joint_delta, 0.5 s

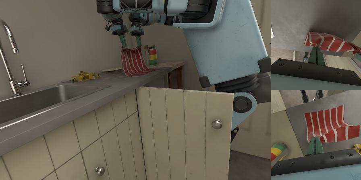R joints 122 28 -92 86 112 -95 -117, 495 -118 1107, -15 10 -98, 8 99 9, 2. L joints 120 18 -89 78 110 -97 59, 503 59 1111, -15 -8 -99, -3 -100 9, 2. Torso joints 468. Base. Camera -70 836 1064, 54 -80 -26, -84 -53 -12

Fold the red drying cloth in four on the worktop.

R470482491443417546445499 L474469487426424550440498 B500500500
